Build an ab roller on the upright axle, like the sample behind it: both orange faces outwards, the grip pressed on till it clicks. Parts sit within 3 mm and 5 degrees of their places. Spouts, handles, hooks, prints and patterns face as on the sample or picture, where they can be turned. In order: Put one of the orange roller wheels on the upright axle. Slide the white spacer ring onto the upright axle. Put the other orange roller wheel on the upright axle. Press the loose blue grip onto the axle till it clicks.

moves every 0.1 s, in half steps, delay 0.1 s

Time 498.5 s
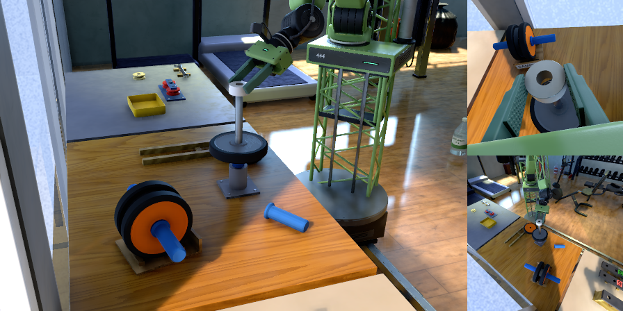C527 R501600532433552447438500579049e570475631

R500508500
R500508500
R500510500
R500510500
R500508500
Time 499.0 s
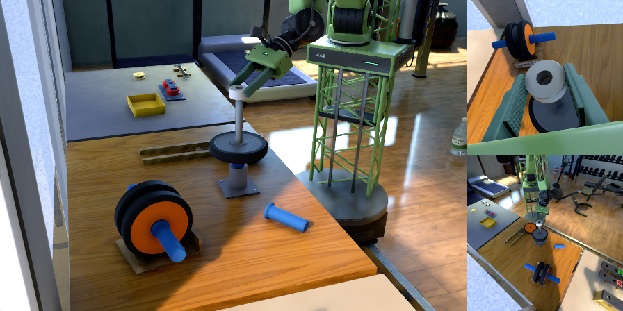C527 R501602532433552447438500579049e569477630

hold
R499502502
hold
R500500500
R501502498
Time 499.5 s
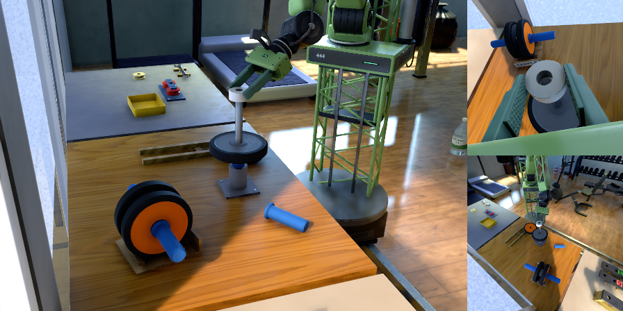C527 R501603532433552447438500579049e569477629

R500512500
R500526500
R500548500
R500566500
R498578499
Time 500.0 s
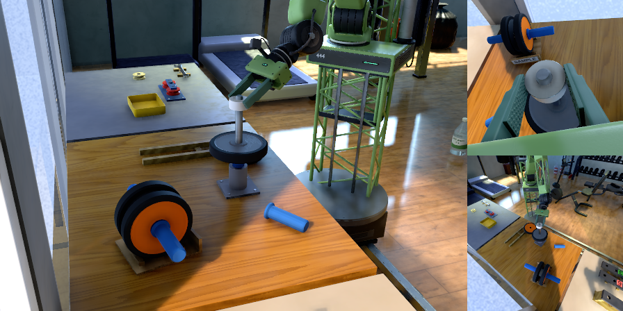C527 R501611532433552447438500579049e568481627

R500580500
R500574500
R500564500
R500546500
R502526501
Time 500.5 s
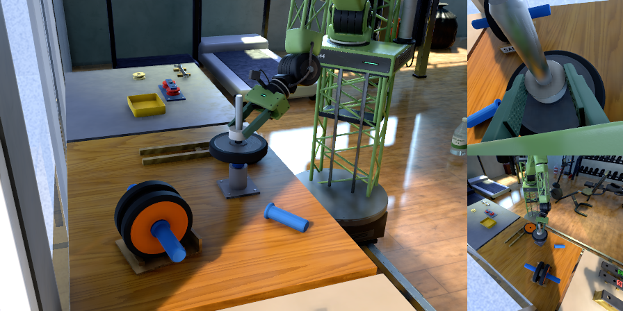C527 R501631532433552447438500579049e564496616

R500510500
R500502500
hold
hold
R500500500500500500523
hold
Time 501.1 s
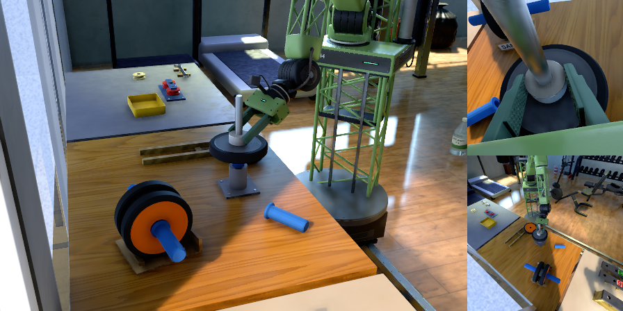C527 R501632532433552447438500579049e563497615

hold
hold
hold
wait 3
R506494505
R516486512
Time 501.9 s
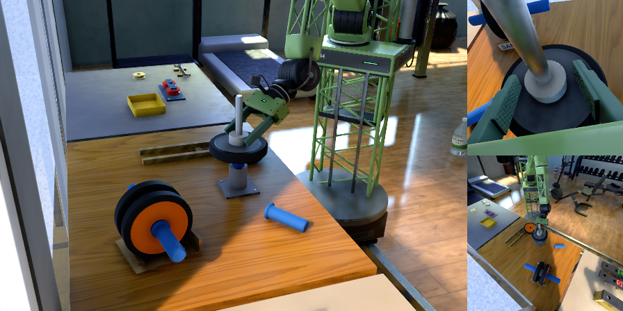C527 R501632532433552447438500579072e563497615

R528478523498500499500
R534474531496502499500
R531476531490506497500
R529482532484508495500
R523490540478512493500
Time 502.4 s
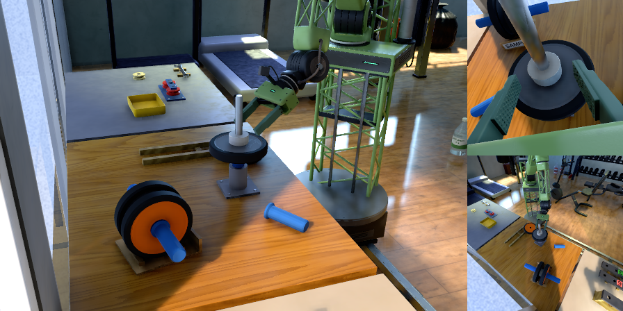C527 R508627538433551446440504580072e568490618

R522494547472516491500
R520500553469516491500
R518504556468516493503
R515510556469518491500
R512514557467518490500
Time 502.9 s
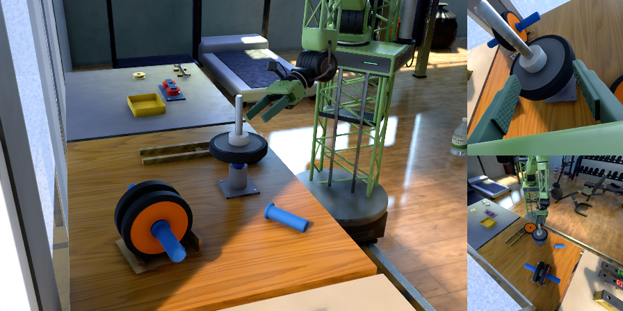C527 R514625551429541443452530582075e570489619

R511516558467516490500
R510518560467516490500
R510518560467516490500
R508520559469516491500
R508520559469516491500
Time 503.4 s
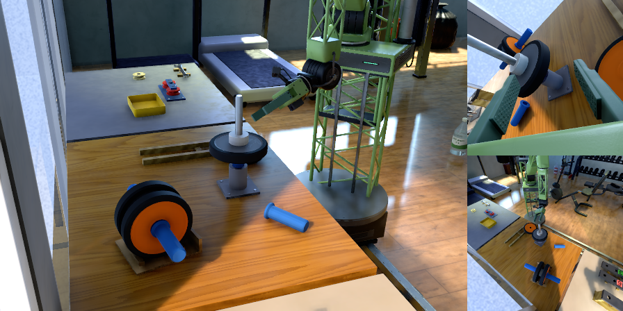C527 R517629567424531443468558575075e570495614

R508518559466516492500
R509520562466516492500
R507522563467516490500
R507520563467514490500
R506520562466514492500
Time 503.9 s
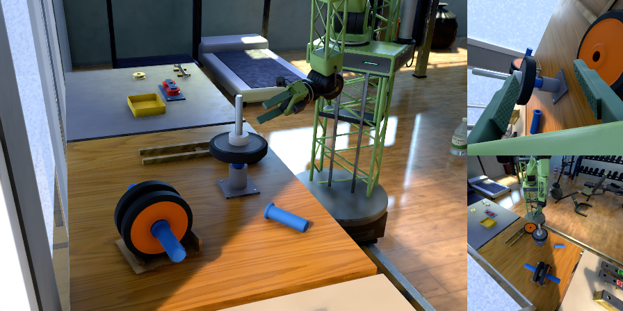C527 R520635584418521447484581557075e568506607

R506522562467516490500
R509520562467514490500
R508518556470512493500
R504518548476512495500
R503510532482508497500
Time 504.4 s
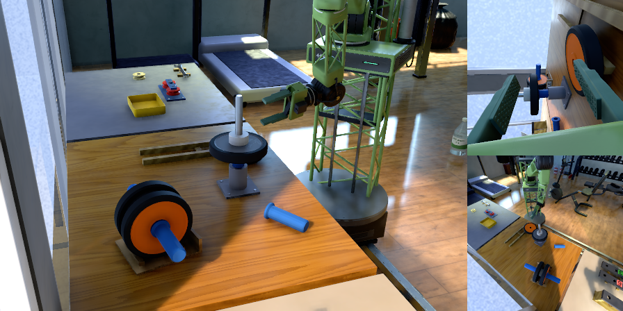C527 R522640600413514452498595531075e566521600

R502506521490506497500
R500504510
hold
R498500499500500500500
hold
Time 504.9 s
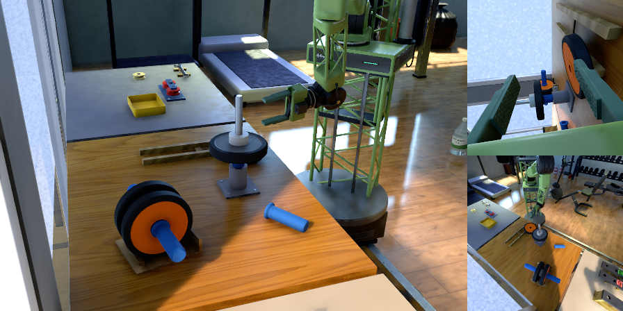C527 R522642605411511455501597522075e566525598

R500502500
R498510499
R494520495
R486538492
R480552490
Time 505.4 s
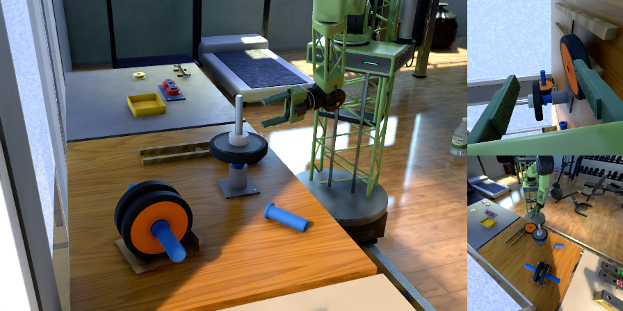C527 R521645604411511455501597522075e564530596

R475550486
R474536485
R472520487
R471508485
R471502485
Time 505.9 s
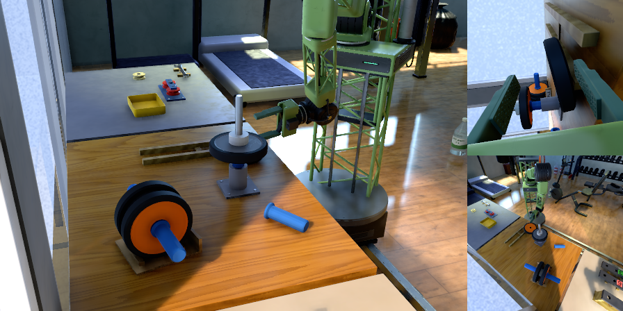C527 R514655601411511455501597522075e557537596

R469502484
R469502484
R472500484
R477500488
R480502490500500500460
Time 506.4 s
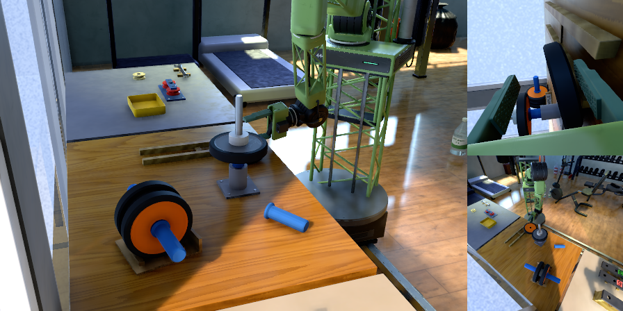C527 R507655597411511455501597522075e552536599

R488500493502500497460
R495500496502500494460
R498500499503502492460
R498502499503502492460
R500500500504500495460
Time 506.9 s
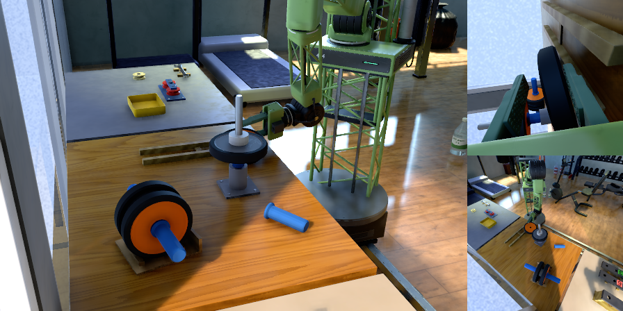C527 R504655595412515456505597524041e550533601

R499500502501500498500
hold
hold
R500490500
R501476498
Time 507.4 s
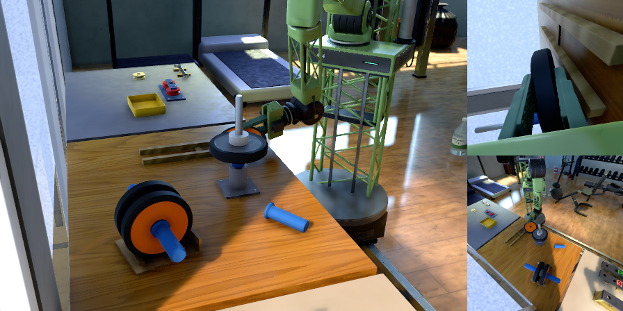C527 R503655595412517456507597525026e550530602

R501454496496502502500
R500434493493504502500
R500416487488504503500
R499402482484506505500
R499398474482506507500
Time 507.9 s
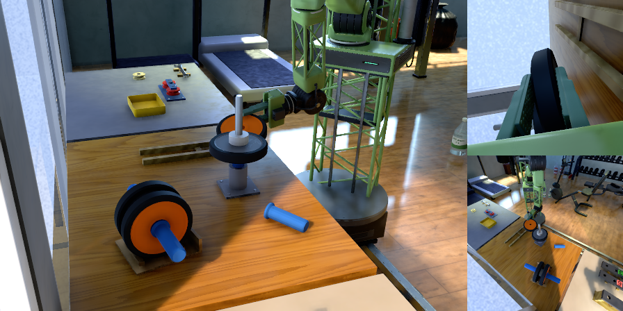C527 R503639593410513457505598518027e556514608

R500398470482506507500
R501400463484506505500
R500404457486506505500
R499408452486506505500
R498412446488506503500
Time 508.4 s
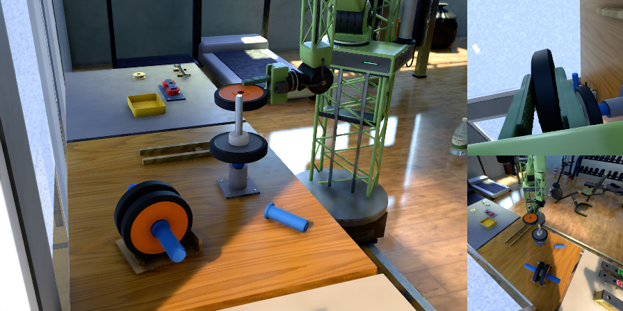C527 R503614585408504461502600505026e564497615

R500420437490506503500
R501428428490504503500
R500448417494504501500
R502464408499504502500
R502486408502504501500
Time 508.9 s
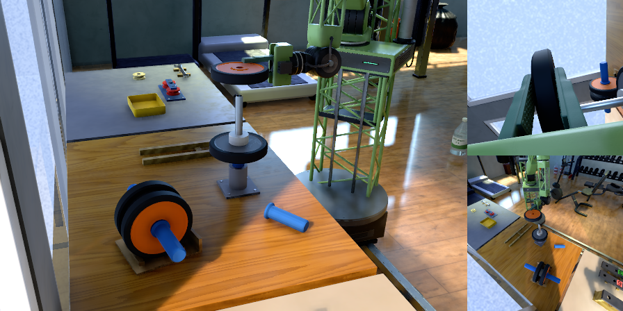C527 R503595567406499466500600497026e573485621

R500504417504502501500
R500516437
R501520458503500500500
R501524478
R500522493
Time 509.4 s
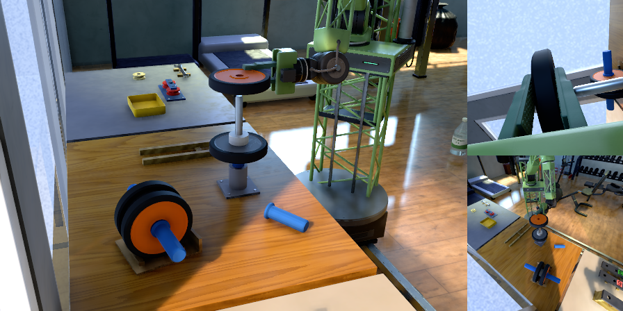C527 R503596547405499469499600500026e577492614

hold
R499504502
hold
hold
R500502500
R502504501
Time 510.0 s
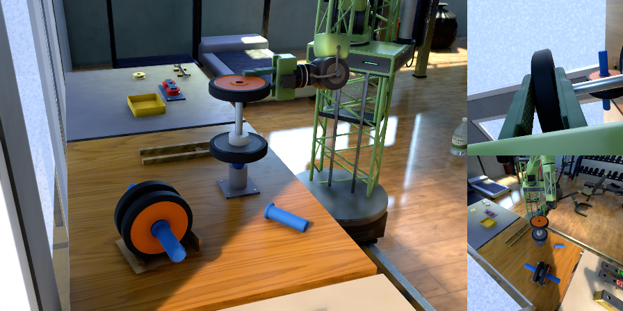C527 R503598547405499469499600500026e577494613

R499508502
R499508502
R499510502
R502510501
R500510500
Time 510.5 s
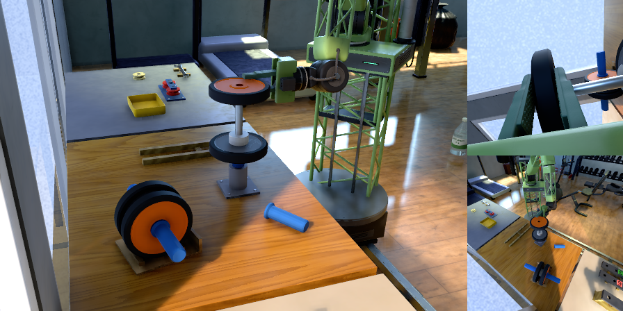C527 R503601547405499469499600500026e576495612

R500508500
R500506500
hold
hold
hold
R500508500
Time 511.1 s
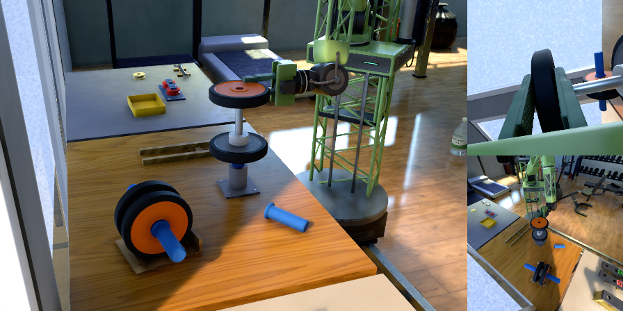C527 R503602547405499469499600500026e576496611

R500520500
R500540500
R500554500
R500566500
R500568500
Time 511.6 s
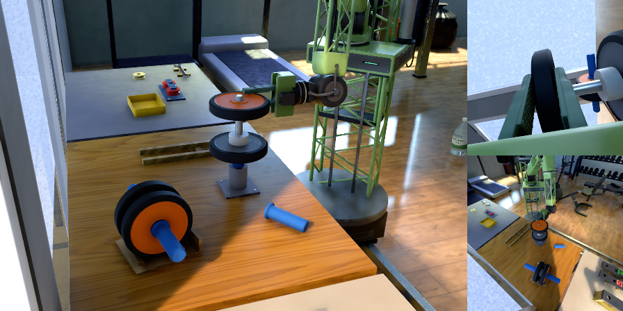C527 R503611547405499469499600500026e575503607

R500562500501500498500
R500550500
R500532500
R500520500
R500508500
